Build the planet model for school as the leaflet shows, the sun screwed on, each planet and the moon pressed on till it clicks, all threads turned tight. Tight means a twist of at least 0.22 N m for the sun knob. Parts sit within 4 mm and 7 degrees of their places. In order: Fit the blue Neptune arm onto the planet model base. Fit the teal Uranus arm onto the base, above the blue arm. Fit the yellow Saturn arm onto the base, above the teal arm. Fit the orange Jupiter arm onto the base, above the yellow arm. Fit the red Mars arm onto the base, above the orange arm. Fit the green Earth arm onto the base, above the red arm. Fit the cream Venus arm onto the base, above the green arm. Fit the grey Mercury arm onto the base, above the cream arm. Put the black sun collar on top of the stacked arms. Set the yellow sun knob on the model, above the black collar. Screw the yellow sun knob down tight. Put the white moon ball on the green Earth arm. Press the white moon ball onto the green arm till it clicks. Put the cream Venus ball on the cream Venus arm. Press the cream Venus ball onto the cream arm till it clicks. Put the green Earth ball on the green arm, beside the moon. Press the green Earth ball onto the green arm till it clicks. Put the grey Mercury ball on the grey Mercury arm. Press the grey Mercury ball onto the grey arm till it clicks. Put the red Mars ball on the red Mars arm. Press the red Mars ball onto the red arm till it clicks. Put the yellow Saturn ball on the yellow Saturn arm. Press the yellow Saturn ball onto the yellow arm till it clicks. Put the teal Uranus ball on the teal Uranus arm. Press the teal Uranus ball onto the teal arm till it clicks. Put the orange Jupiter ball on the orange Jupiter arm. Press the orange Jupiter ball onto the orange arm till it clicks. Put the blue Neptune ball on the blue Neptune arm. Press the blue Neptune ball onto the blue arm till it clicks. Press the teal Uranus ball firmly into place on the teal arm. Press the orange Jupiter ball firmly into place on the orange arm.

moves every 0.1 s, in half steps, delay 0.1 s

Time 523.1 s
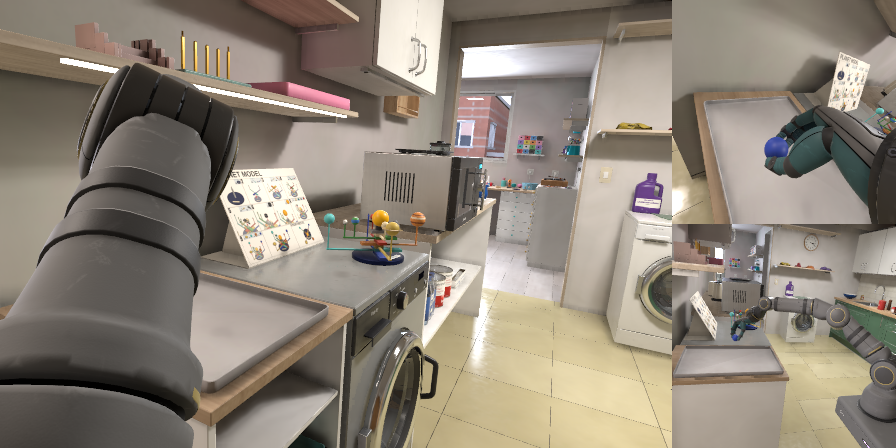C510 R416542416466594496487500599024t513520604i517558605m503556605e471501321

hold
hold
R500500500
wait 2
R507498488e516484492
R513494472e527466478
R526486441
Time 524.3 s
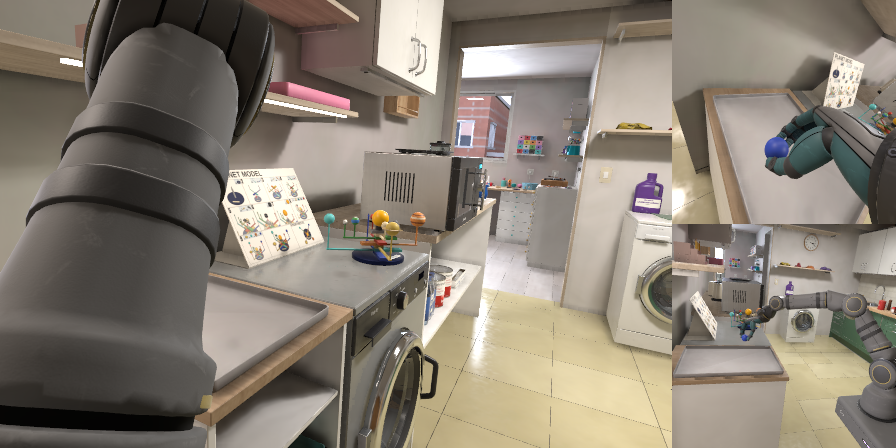C510 R424539399465594497487499599024t512520604i517558605m503556605e480484306

R553478372
R542484400
R529490430
R516494460
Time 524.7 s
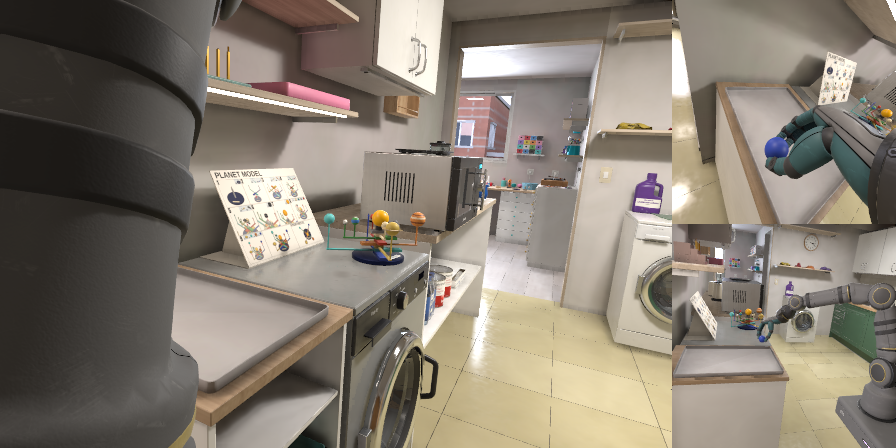C510 R431535382466594497488499599024t512520604i517558605m503556605e482475287

hold
hold
hold
hold
hold
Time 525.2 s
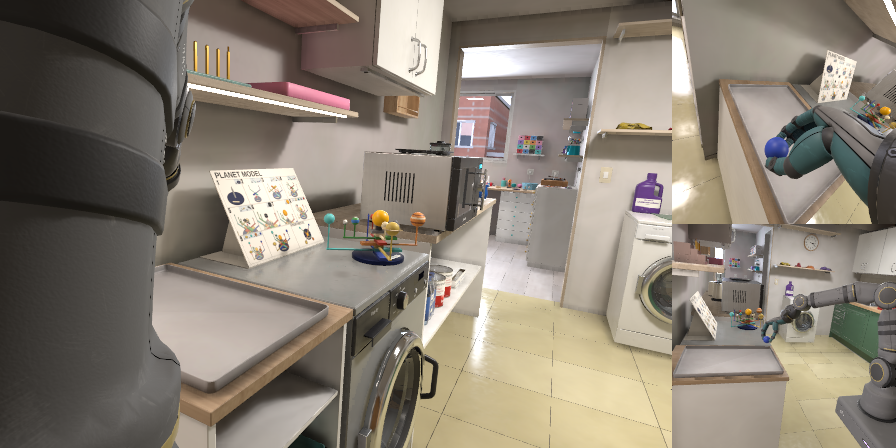C510 R432535379466594496487500599024t512520604i517558605m503556605e482474284

B500497500
B500493500
B499487500
B499481500
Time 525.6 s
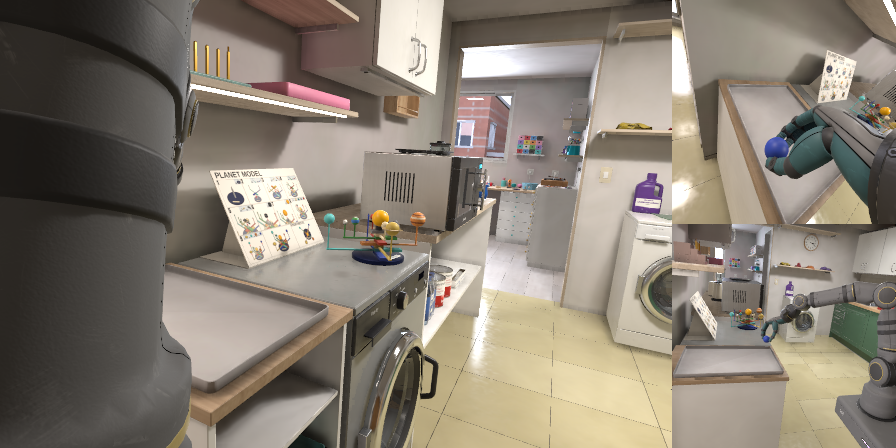C510 R434535381466594496487500599024t512520604i517558605m503556605e483474287

B499476500
B499471500
B499466500
B499460501
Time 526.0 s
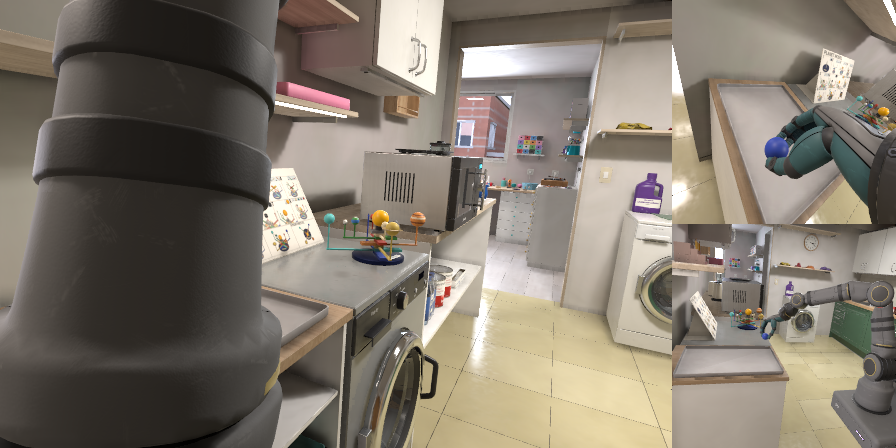C510 R440535391466594496487500599024t512520604i517558605m503556605e489474297

B499456501
B499451500
B498447500
B498443501
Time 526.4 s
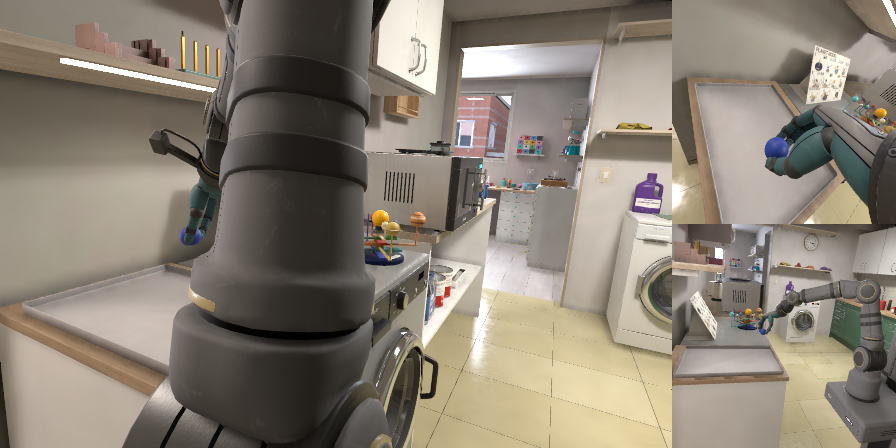C510 R449535408466594496487500599024t512520604i517558605m503556605e499474314

B498439501
B498435500
B498432500
B498430501
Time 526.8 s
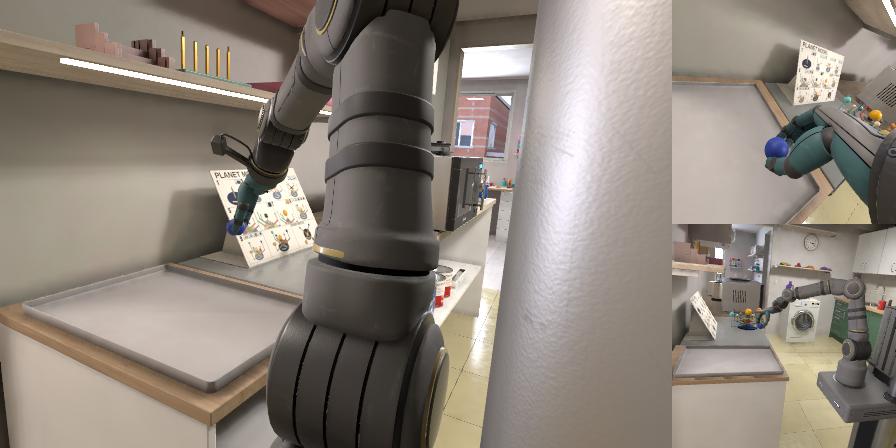C510 R462535431466594496487500599024t512520604i517558605m503556605e512474336

B498428501
B498426501
Rt502511498m501497500 B498424500
B498422500
